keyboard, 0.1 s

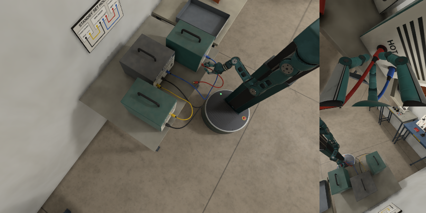R 374 1246 731, -71 54 46, 24 -42 87, 25, tips 0 -18 152, 22 13 154, -16 9 152. Base. Camera 2102, -3 96 29, 100 3 0

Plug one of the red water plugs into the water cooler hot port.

> x18 thumb 0 1 0 middle 1 -1 0
